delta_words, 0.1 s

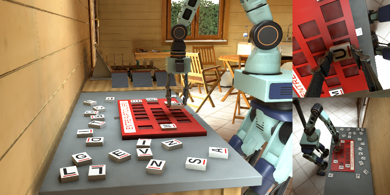R 129 293 1178, 0 100 1, 100 0 10, 53. Base. Camera 359, 0 23 97, 100 0 0

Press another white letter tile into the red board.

R right 10 down 2 near 37 ccw 2 close 9
